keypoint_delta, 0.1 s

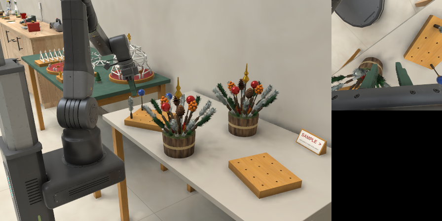R -157 513 1446, 22 97 -8, -4 10 99, 39. Base. Camera 756, -1 39 92, 100 3 0

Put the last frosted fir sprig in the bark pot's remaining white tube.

R504500544471506502465505502 B500500500
